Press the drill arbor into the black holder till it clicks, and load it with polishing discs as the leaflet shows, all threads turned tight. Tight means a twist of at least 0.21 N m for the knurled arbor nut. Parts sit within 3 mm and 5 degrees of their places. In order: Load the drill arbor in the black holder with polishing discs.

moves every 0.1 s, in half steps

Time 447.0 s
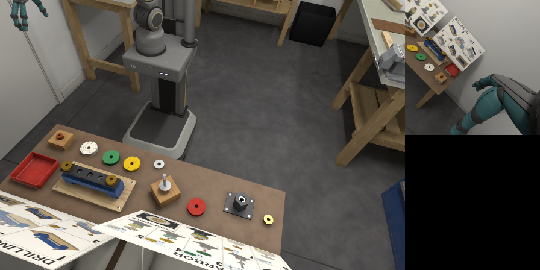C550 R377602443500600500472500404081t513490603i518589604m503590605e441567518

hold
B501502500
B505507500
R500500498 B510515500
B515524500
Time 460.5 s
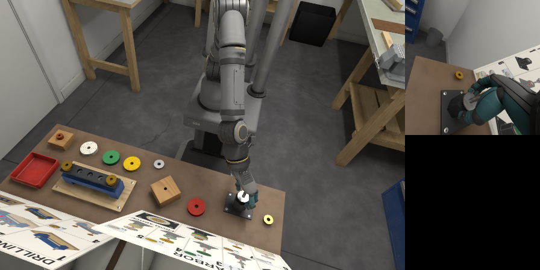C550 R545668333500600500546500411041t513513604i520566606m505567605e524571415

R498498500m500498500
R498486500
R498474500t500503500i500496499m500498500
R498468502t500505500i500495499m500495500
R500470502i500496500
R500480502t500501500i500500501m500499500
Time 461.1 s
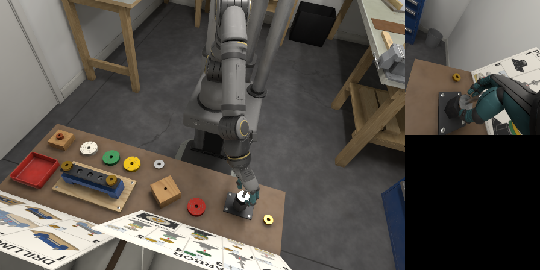C550 R545664334500600500546500411033t513516604i520562605m505562605e525570418

Rt500505500i500498500m500498500
Rt499500500i500499500m500499500
Rt500504500i500497500m500497500
Rt500501500
Rt500504500i500495500m500496500
Rt500504500i500494500m500496500
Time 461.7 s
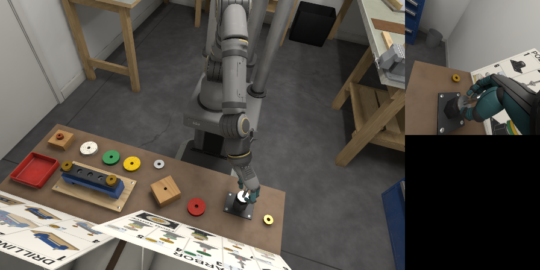C550 R545663334500600500546500411024t513521604i520557605m505558605e525569419

Ri500494500m500496500
Rt500504500i500494500m500495500
Ri500494500m500496500
Rt500504500i500495500m500495500
Rt500504500m500495500
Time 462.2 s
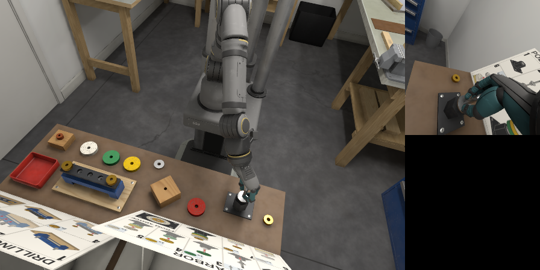C550 R545663334500600500546500411011t513526604i520549606m505552605e525569419

Rt499504500m500495500
Rt499504500m500501500
Rt500502499i499498499m500499499
Rt501505498i499496498m500497498
Rt501508497i499494498m500494498
hold
Rt500504499i499497500
hold
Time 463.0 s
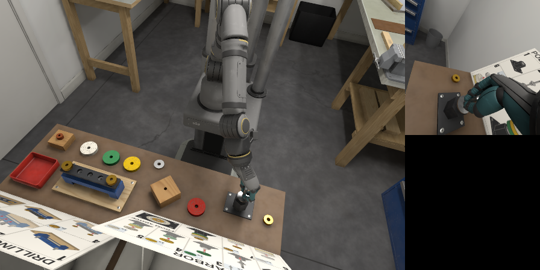C550 R545663334500600500546500411002t513532603i519544605m506549605e525569418

Rt500505498m499495498
Rt500506498i500497499m499494498
R496502500t501511496i499495498m499492497
R496510500t501514495i499493497m500491496
R496516500
R496522500i499496498m500490495
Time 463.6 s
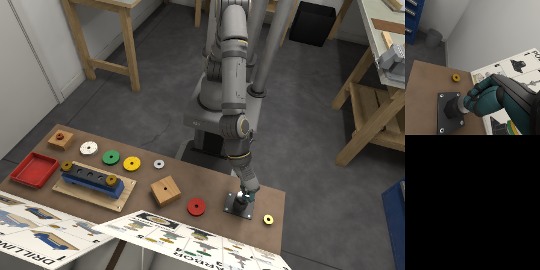C550 R545663333500600500546500411000t513534603i519540603m506549605e525570418

R496526500t501511495i499499499m499491496
R496530500t501510496
R496526502t500509497i499498500
Rt501512495i499496498m500490496
Rt502515494i499494498m500489496
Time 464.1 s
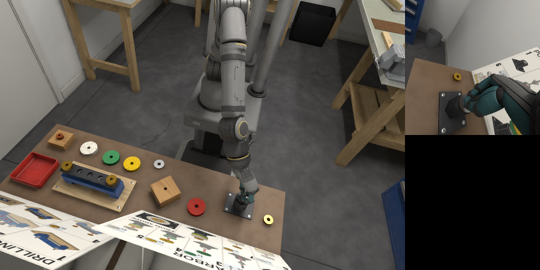C550 R545665333500600499546499411000t513534603i519540603m505549605e524570416

Ri499495498m500490496
hold
Rt501513495i499496498
R496518500t501511496i499497498m499491497
R496520500t501510496
R496524500t501509497i499498499m500492498
Rt501510496i499497499m500491497
Rt501513495i499496499m500490497
Ri499495498
hold
Rt501513495
Rt501512496i498497499m499491497
R496518502t501510496i498498499m499492497
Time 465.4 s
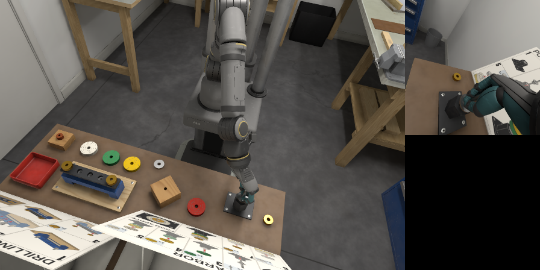C550 R545665333500600499546499411000t514534603i520540604m505549604e524570416

R496508502
R496498500t501509497
R494490499t501511496i499496498m500491497
R496484500t502512495m500490496
R496484500m500490496
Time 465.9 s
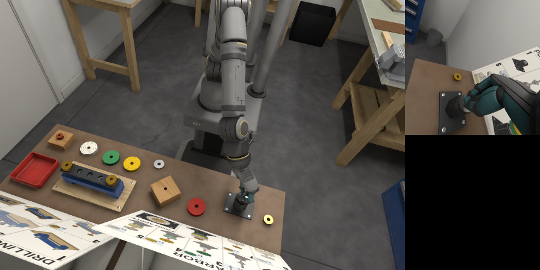C550 R545665334500600501546501411000t513534603i519541604m504550605e525570417

Rt501509496i499496498m500491496
Rt501507497i500497499
R496492498t501505498i500498499m500492496
Rt501504499m500493497
Rt500504499i499499500
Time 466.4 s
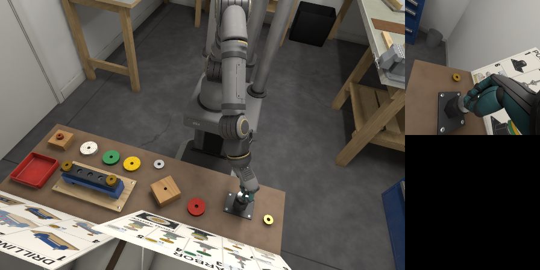C550 R544663334500600501546501411000t513534603i519541604m504549606e525570418

Rt500504499
Rt500503499m501495498
Rt500501500i500501500
R496496500m500497499
Rt500501500i500501500m499498499
Rt500500499m499500499
Rt500499499i500501500m500501499
Rt500498500i500502500m500501499
Rt500497500i500503500m500502500
Rt500495501i500508501m500504500
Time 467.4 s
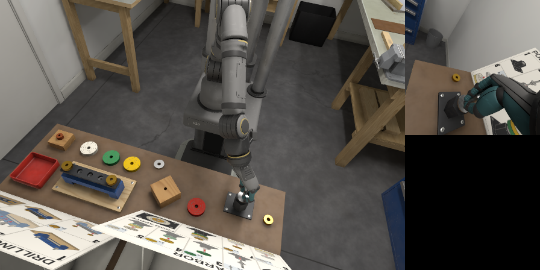C550 R544663334500600501546501411004t513531603i519543604m504552606e525570418

Rt500495501i500512501
Rt500496501i500513501m501501500
Ri500509500
R500498500t500496500i500504500m501501499
R498486500t500491500i501505500m500507499
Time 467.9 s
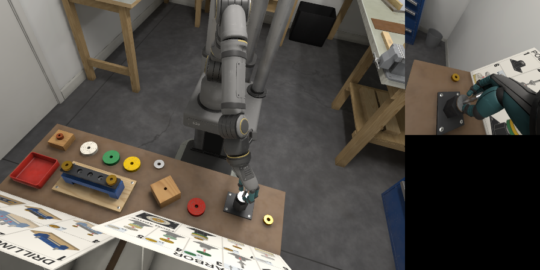C550 R544663333500600500546500411018t512526604i519558605m505555606e525570418

R492470499500502500500t500486500i500509500m500512499
R470450496500508500500t500483500i500514500m500516500
R446438496500516500500t500482500i500516500m500517500
R412442493500524500500t500486500i500513500m500514500
R388456493500532500500m500508500
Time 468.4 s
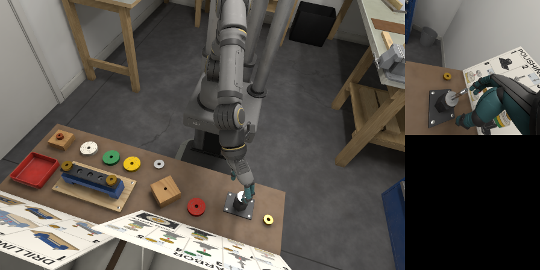C550 R537653333500600500539500408061t512503604i520576605m505576605e526568424

R374476495500538500500
R367492498500540500500
R367502504500542500500
R366506508500542500500
R365508514500544500500
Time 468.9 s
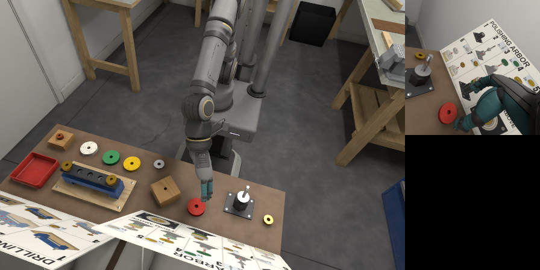C550 R510651333500600500512500401067t512499604i520579605m505579605e523568425

R367508520500544500500
R368508528500546502500
R371508533500546502500
R372508541500546502500
R376508545500546500500
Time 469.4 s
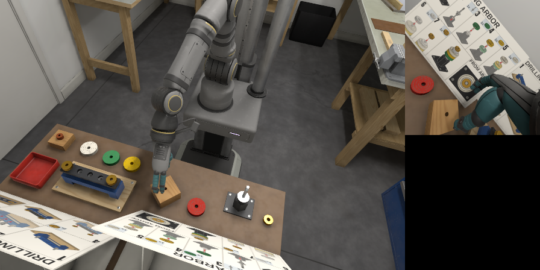C550 R483653338500600500479500402067t512499604i520579605m505579605e519568424

R379508554500546500500
R382508558502546500500
R385508565502546500500
R389510571502546502500
R394512578500546502500
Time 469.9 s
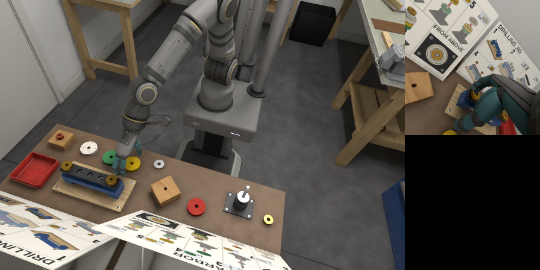C550 R459654351501600500448500414067t512499604i520579605m505579605e516569424

R399518583500546502500
R407532584500542500500
R416550583500540500500
R433572569500532500500
R451584553502524500500
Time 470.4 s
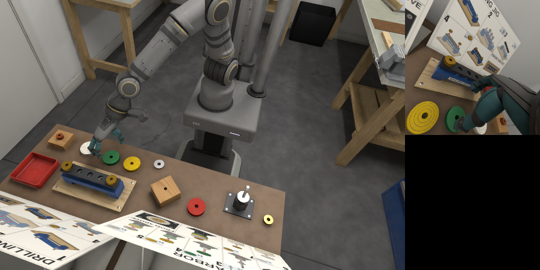C550 R440662367501600499425500434067t512499604i520579605m505579605e511570422

R474576531502514500500
R488556517
R495532505
R498518502
hold
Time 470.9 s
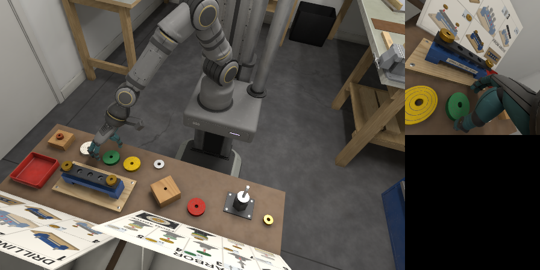C550 R436673372500600500421501439067t512499604i520579605m505579605e503573421

hold
hold
R500500498
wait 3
R502512498
R504526497t500503500i500498500m500497500
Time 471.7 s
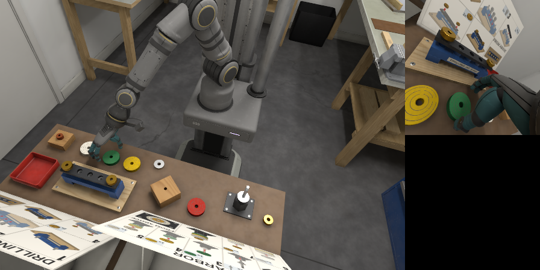C550 R436675372500600500421500438067t512499604i520579605m505579605e503574421

R504538497t500505500m500498500
R500538496t500502500i500498500m500498500
R500526498
hold
hold
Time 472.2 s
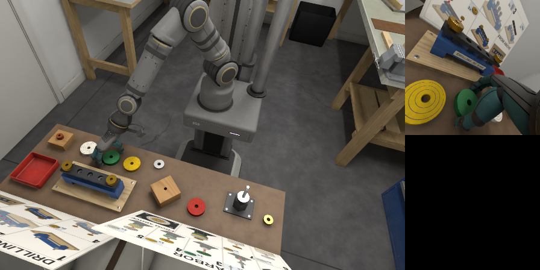C550 R437681371500600500421500438062t512502604i520577605m505577605e497576422

R500500500t500503500i500497500m500497500
Rt500506500i500495500m500495500
Ri500495500m500495500
Rt500505500i500495500m500495500
Rt500505500i500495500m500495500
Rt500501500i500499500m500499500
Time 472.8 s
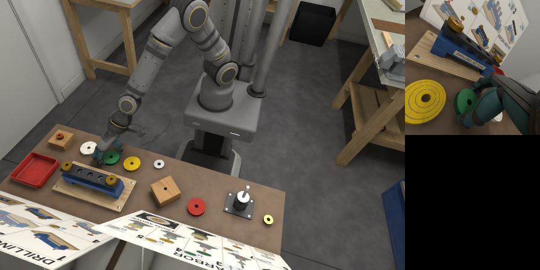C550 R437681371500600500421500438051t513507604i520571605m505571605e497576422

Rt501505500i500499500m500499500
Rt501510500i500497500m500497500
hold
Ri500495500m500495499
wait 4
R500502500
hold
hold
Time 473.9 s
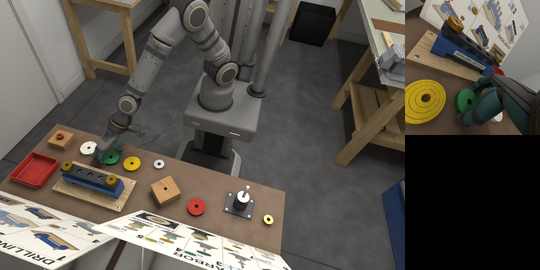C550 R437681371500600500421500438048t513509605i520570605m505570605e497576422

hold
R500486500
R502468498
R507436491500496500500
R517412480500492500500
R533398464500482500500
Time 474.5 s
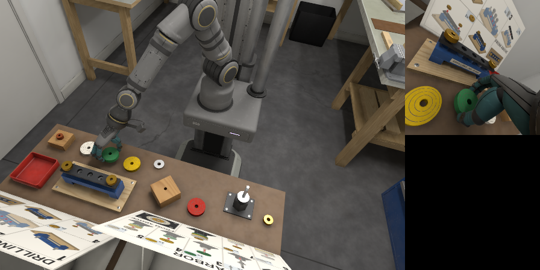C550 R438673370500600500422500437048t513509605i520570605m505570605e505573421

R551400448500474500500
R568418434500464500500
R582438423500458500500
R590460420500456500500
R596474423500454500500
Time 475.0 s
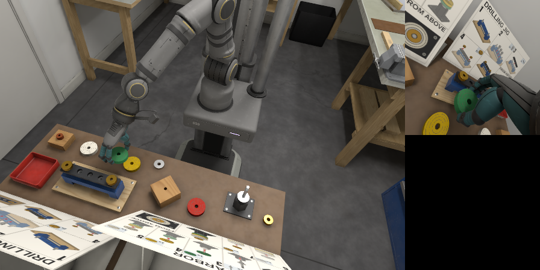C550 R452656357500600500440500420048t513509605i520570605m505570605e515569424

R601482428500454500500
R605484432500452500500t499508499
R608486438500452498500
R610484443500452498500
R613484449500452498500
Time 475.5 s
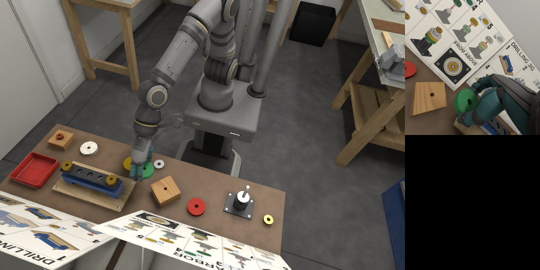C550 R474653343500600501470500404048t512510604i520570605m505570605e518568425

R614484453498454500500
R618484460498454500500
R621484464500454498500
R624484471500452498500
R628484475500452498500
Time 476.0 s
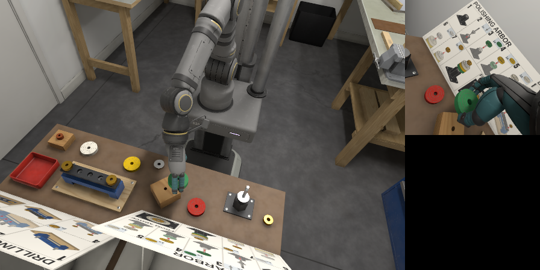C550 R499650334500600500504500400048t512510604i520570605m505570605e521568425

R629486481500452500500t501507500i499496500
R631486485500452500500
R634486492500454500500
R633486496500454498500
R629490501500458498500
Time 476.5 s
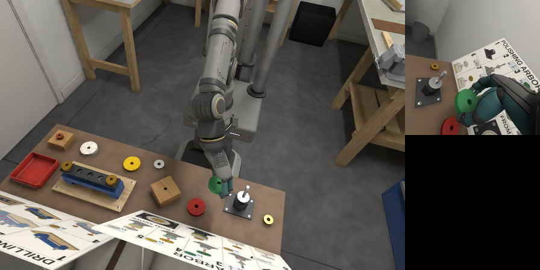C550 R526647332499600500537501407048t512509605i519570605m505570605e524567425

R616496504500462498500
R590504505500470498500
R560508505500480498500
R532508502
R514506502500494500500
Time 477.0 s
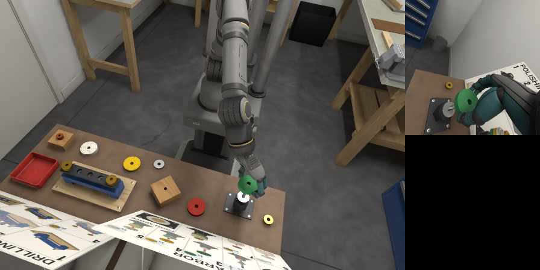C550 R544647333500600500555500417048t512509605i519570605m505570605e526568424

hold
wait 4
R498498500
hold
hold
R496504500
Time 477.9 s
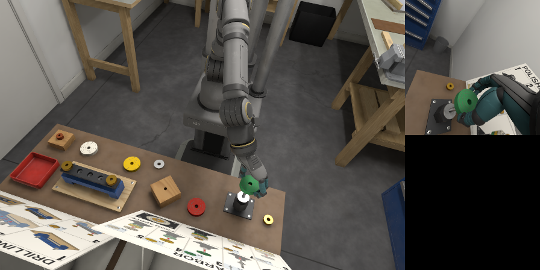C550 R545648333500600500556500417048t512509605i519570605m505570605e526568423

R494512499
R494522499
R496530500
R498542500e504506482
R498554500
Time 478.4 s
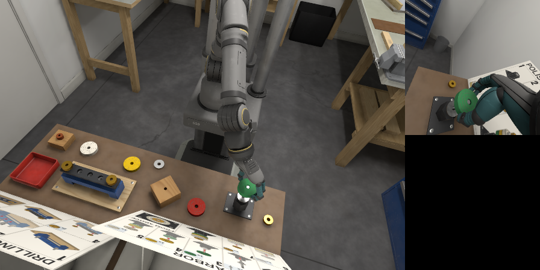C550 R545653333500600500556500417048t513509605i519570605m505570605e526569421

R500560500
R498558500
R498546500
R498534500t501506500i500497500m500498500
Rt500502500i500499500m500499500
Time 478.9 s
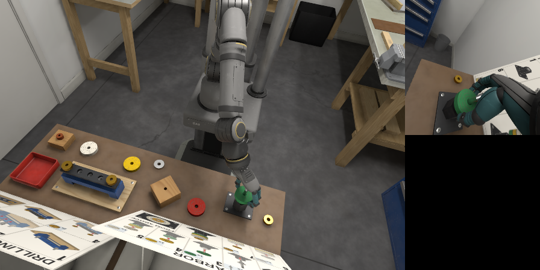C550 R545664333500600500556501417048t513509605i520570606m505570605e525571416

Rt500499500i500501500m500501500
Rt500499500i500501500m500501500
R500500500t500498500i500502500m500502500
Rt500498500i500503500m500503500
Rt500494500i500506500m500506500
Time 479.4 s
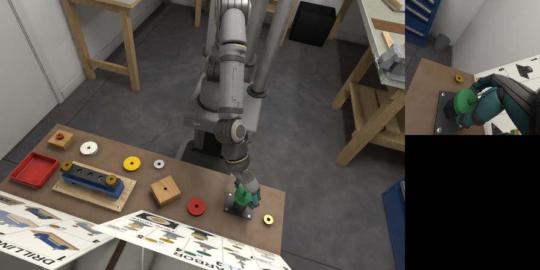C550 R545664333500600500556500417054t513506605i520573606m506573605e525571415

Rt500494500i500506500m500506500
hold
hold
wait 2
R494486499
R486472500500502500500
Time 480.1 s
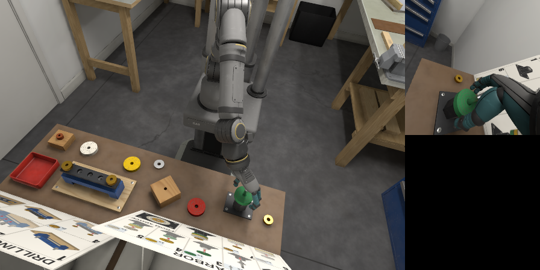C550 R544663333500600500556500417065t513501605i520578606m506578605e525571416

R460460501500504500500
R431460506500508500500t500498500i500502500m500502500
R400474510500510500500
R381488514500512500500i500501500m500501500
R373506519500514500500
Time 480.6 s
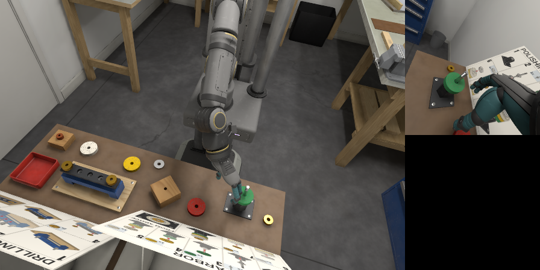C550 R528658334500600500551500414068t513499605i520580606m506580605e523569420

R371514521500514500500
R372520527500516500500
R371522531500514500500
R373524537500514500500
R374524541500514500500
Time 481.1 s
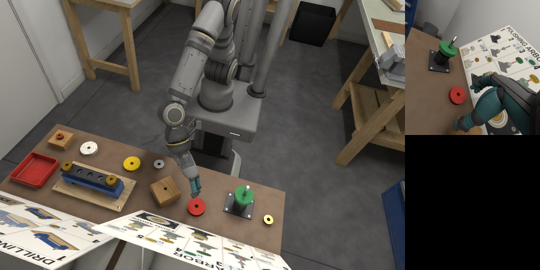C550 R501662340500600500542500409068t513499605i520580606m506580605e517570420

R378524546500516500500
R379522548500516500500
R381522554500516500500
R384524559502514500500
R386524563502514500500
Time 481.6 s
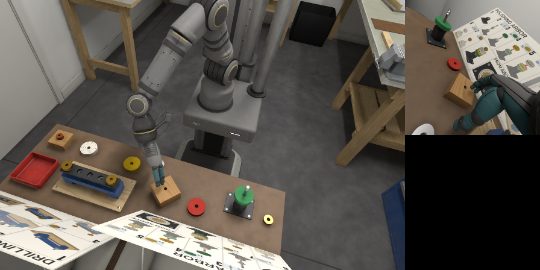C550 R476667351501600500532500405068t513499605i520580606m506580605e510572419

R389526565502514502500
R397528566500514500500
R408528563500514500500
R432526550500510500500
R456522533
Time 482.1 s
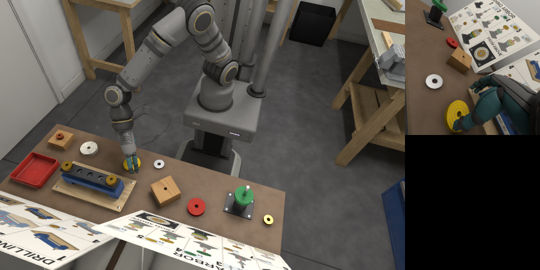C550 R457672364501600500523500403068t513499605i520580606m506580605e501576418

R478518517
R489510507500502502500
hold
R498502500
R498500500
hold
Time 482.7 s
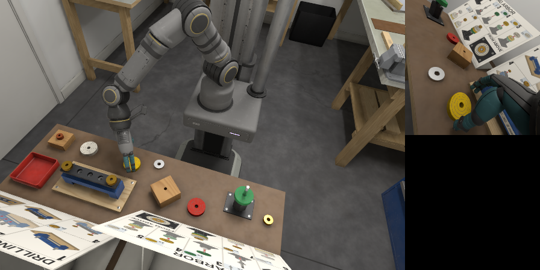C550 R455674366500600500522500402068t513499605i520580606m506580605e499577418

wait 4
R502500500
hold
R502500498
hold
hold
R502512500
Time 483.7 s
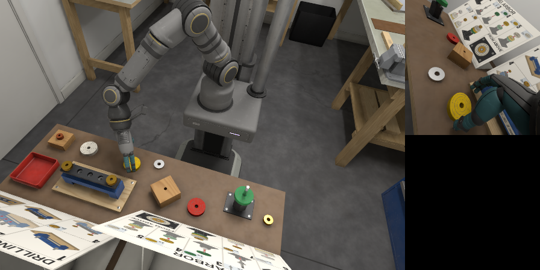C550 R455674365500600500522500402068t513499605i520580606m506580605e499577418

R502524502t500502500i500498500m500497500
R502534502i500499500m500499500
R500534500t500506500i500498500m500497500
R500526500t500500499i500501500m500499500
Rt500503500i500498500m500497500
